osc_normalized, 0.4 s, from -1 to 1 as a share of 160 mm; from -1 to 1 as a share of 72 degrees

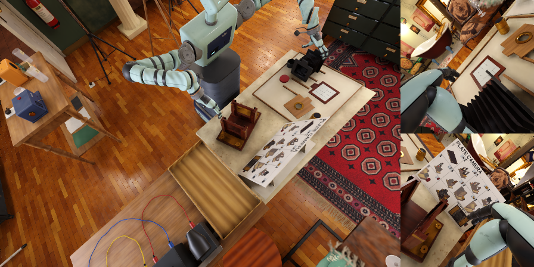R 458 -341 292, 0 0 -100, 98 17 0, 81, tips 13 -10 103, 18 89 104, 3 90 105. L 532 356 163, 1 0 -100, -100 6 -1, 81, tips 13 31 89, 18 -110 90, 4 -111 91. Base. Camera 867 -563 1037, -43 12 -89, 63 75 -20

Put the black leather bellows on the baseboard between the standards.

[0.000, 0.000, 0.000, 0.000, 0.000, 0.000, -1.00, 0.000, 0.000, 0.000, 0.000, 0.000, 0.000, 0.000, 0.000, 0.000, 0.005, 0.003, -0.284, 0.008, 0.007, 0.000, -1.00, 0.000, 0.000, 0.000, 0.000, 0.000, 0.000, 0.000, 0.000, 0.000, 0.000, 0.000, 0.000]
